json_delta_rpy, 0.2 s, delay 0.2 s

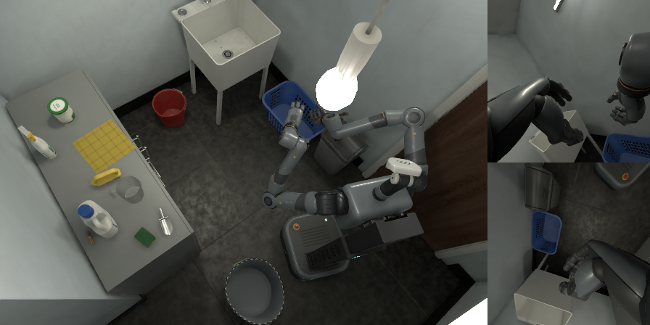R 621 45 238, 98 0 -20, -20 1 -98, 23, tips 17 27 123, 25 66 125, 6 66 125, -14 67 121. L 536 216 361, 50 -36 -79, -72 35 -61, 63, tips 17 -7 124, 27 -86 124, 6 -86 125, -16 -87 121. Base. Camera -204 769 1711, 37 -15 -92, -23 -97 7

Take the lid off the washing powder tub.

{"right": {"position": {"x": -0.2, "y": 1.1, "z": -0.2}}, "left": {"position": {"x": -0.6, "y": 1.1, "z": -0.2}}, "base": {"forward": 45.2, "left": 1.0, "turn_left": 2.7}}
